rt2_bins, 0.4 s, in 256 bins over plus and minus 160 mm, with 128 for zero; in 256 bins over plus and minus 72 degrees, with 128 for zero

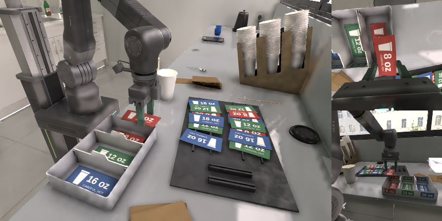R 441 -175 102, 1 0 -100, 5 100 1, 56. Base. Camera 630 -626 448, -22 80 -55, 96 29 4

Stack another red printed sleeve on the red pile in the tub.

0 97 113 116 128 128 127 131 128 128 128
